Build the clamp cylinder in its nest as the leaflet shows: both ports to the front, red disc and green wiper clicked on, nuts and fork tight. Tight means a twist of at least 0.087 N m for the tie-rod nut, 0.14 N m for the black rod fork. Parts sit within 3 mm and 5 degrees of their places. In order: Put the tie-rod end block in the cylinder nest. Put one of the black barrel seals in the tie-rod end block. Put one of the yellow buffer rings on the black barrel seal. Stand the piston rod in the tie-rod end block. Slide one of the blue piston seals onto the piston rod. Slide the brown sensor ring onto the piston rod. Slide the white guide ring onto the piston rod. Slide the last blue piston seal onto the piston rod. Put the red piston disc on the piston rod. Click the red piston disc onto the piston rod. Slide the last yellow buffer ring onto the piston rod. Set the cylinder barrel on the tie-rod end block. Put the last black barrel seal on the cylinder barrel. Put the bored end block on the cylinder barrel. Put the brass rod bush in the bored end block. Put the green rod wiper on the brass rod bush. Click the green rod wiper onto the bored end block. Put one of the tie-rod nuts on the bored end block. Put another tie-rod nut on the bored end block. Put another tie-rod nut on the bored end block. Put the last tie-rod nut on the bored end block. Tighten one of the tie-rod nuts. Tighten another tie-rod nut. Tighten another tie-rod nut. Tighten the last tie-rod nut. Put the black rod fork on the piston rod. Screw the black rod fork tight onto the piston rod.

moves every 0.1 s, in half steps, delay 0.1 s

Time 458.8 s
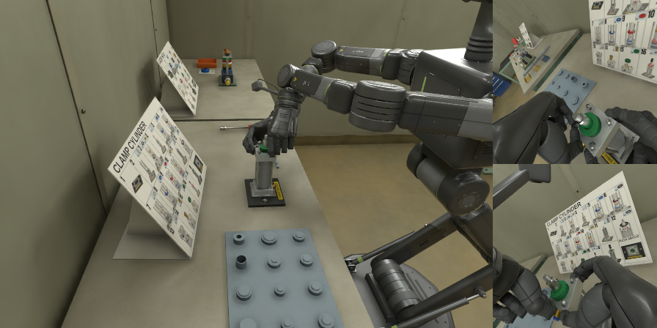C532 R512614459508534406400500492052t515513624i524580625m506580625r490542556l478542551e574570565 L519614449500600500537500593000t517462605i519442606m506457570r490460562l479460556e565557403

L500496496502616501500t502491495m500500497r500500497l500499498e512480401
L500496496502612501500t501493496i500506497l500500499
L501496498500576500500t501498499i500502499m500500501r500500501l500500501
L501498498500526500500t500501500i500499500m500500502
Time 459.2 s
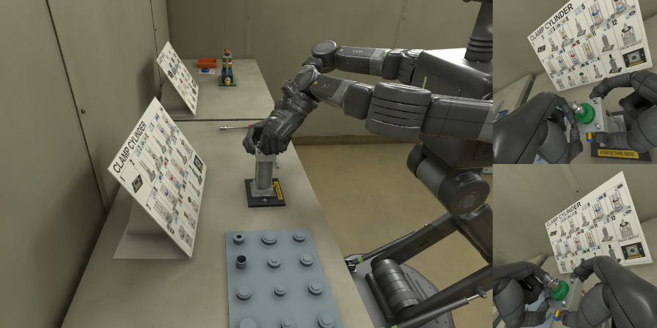C532 R512614459508534406400500492052t515513624i524580625m506580625r490542556l478542551e574570565 L518614448500600500591500542000t517461605i519442606m507457567r491460559l479459554e567552384

L502498501500462500500t500501500i500498500e492496538
L504498502502414501500i500499500
L504496502500388500500
L504498502500382500500
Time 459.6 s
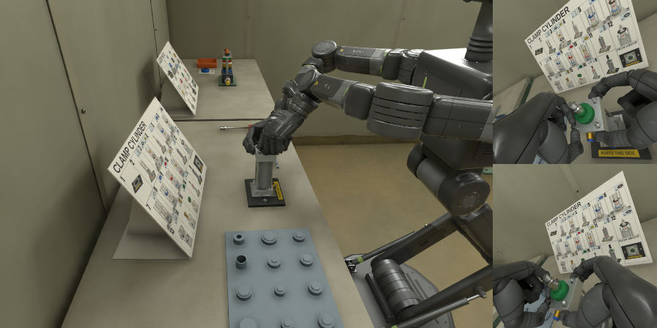C532 R512614459508534406400500492052t515513624i524580625m506580625r490542556l478542551e574570565 L518614448500600500584500554000t517464606i519440607m506457569r491459561l479459555e566552388

L504498500500396500500e495520593
L505498498498418499500t501501500i499499501m500500506r499500505l500502505
L505496498498450499500t501497498i499503499m500500505l500502504
L503498497500484500500t502492496i501507497m500500501r500500501l500501501
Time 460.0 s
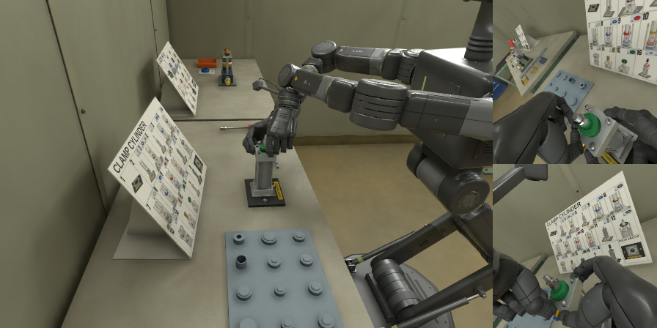C532 R512614459508534406400500491052t515513624i524580625m506580625r490542556l478542551e574570565 L518613449500600501528499596001t517464606i519440607m507457570r490460562l479459556e565557405

L503498497500522500500t502488494i502510495m500500497r500500497l501500497
L502498494500556500500r500500497
L501496494500588500500m500500497r500500497l501499498
L500496496502608501500t501491496m500500497r500500497l501499498e507474407
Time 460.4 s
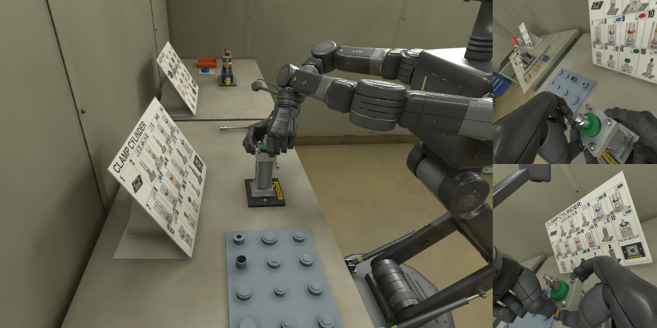C532 R512614460508534406400500491052t515513624i524580625m506580625r490542556l478542551e574570565 L519614449501600500537500593000t518461605i519442606m507457570r490460562l479461556e565556403

L500498496502618501500m500500497l500500498
L500498496502614501500t501493497i501506497l500500499
L499496497500574500500t500498499i500502499m500500501r500500501l500500501e513492438
L501496498502524501500t500501500i500499500m500500502
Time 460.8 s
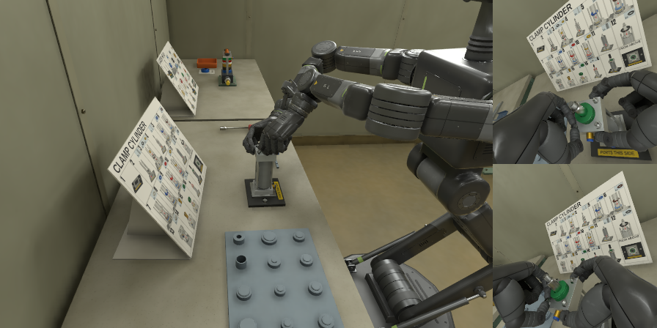C532 R512614459508534406400500492052t515513624i524580625m506580625r490542556l478542551e574570565 L518614448501600500591499541000t517461605i519442606m507457567r490460559l479460554e567553384

L502498501502462501500
L504498502500414500500t501501500i500499500
L504498502500388500500e482518603
L504498502500384500500t501500499
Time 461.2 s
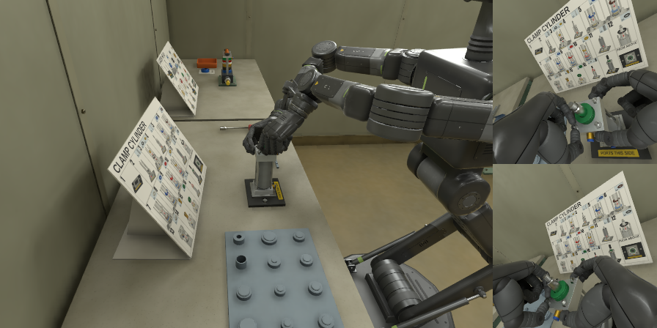C532 R512614459508534406400500492052t515513624i524580625m506580625r490542556l478542551e574570565 L518614448501600501584499554000t517464606i519440606m507457569r490460561l479460555e566553388

L504498500498394499500t501499499
L505496498498416499500m500500505r500500505l500501504e501518574
L505498498498450499500t500494498i500504499m500500503r500500503l500501503
L503498497499484502500t501490496i501508497m500499499r500499500l501500500
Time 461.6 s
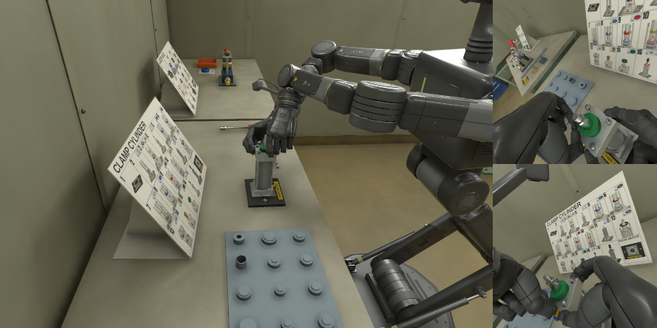C532 R512614459508534406400500491052t515513624i524580625m506580625r490542556l478542551e574570565 L519614449501600500528499596001t518464605i519440607m507457570r490460562l479460556e565558405

L503500497500524500500t501489495i501509496m500500497r500500497
L502496496500556500500m500500497r500500497
L501496494500588500500m500500497r500500497l500500498
L501498494502608501500i502508496m500500497l500500498e506474409
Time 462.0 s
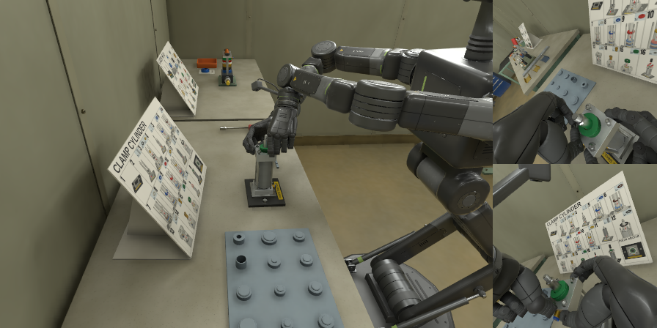C532 R512614459508534406400500491052t515513624i524580625m506580625r490542556l478542551e574570565 L519614449501600500537500593000t518461605i519442606m507457569r490460562l479460556e565557403

Rt504536491i497479496m500481495r500501500 L501498494502618501500i502509496m500500497r500500497l500500498
L500498496502612501500t501493497i501507497
L501498498500574500500t500498499i500502499m500500501r500500501l500500501e513492438
R503498497 L501498498500524500500t500501500i499500500
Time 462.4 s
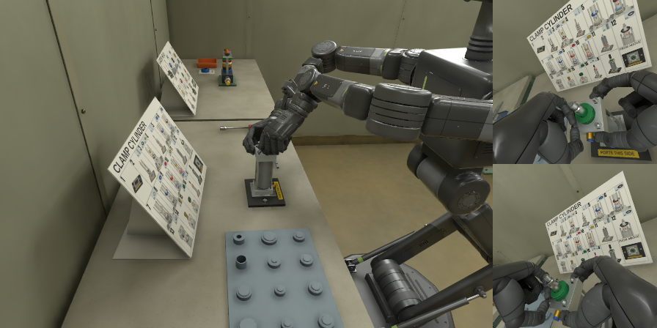C532 R512614459508534406400500492052t515513624i523580625m506580625r490543556l478542551e574570565 L518614448501600500591499541000t518461605i519442607m507456566r491460559l479460554e567553384

L502498501500462500500t500501500i500499500
L504500502502414501500t500501500i500499500
L504498502500386500500e484520600
L504498500500384500500
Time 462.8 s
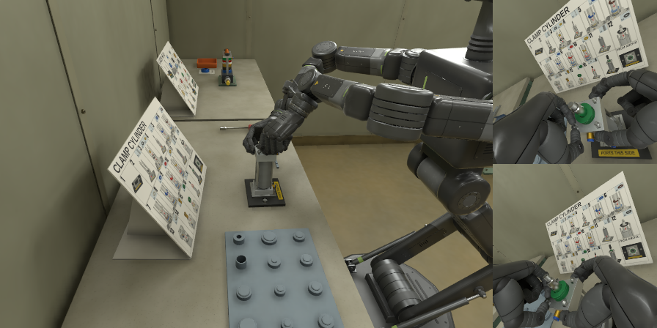C532 R512614459508534406400500492052t515513624i523580625m506580625r490543556l478542551e574571565 L518614448501600500584499554000t517464606i518440607m507456567r491460560l479460555e566553388

L504498500500396500500t501499499i500500499e494524591
L505498498498416499500t501499500i500501500m500500507r500500506l500501504
L503496497498450499500t501494498i501505498m500500505r500500504l500501503
L503496499500484500500t501490496i501508497m500500501r499499500l501500500
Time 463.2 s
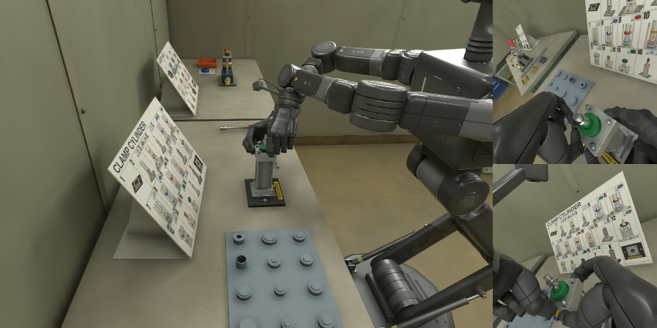C532 R512614459508534406400500491052t515513624i523580625m506580625r490543556l478542551e574570565 L519614449501600501528499596001t518464605i518440606m507457568r491460561l479460556e565557405

L502498496499524502500t501489495i501509496m500500497r499500497
L502498496500558500500t501490495
L501498494500588500500m500500497r500500497l500499498e503470432
L500498496502606501500i502508496m500500497l500500498
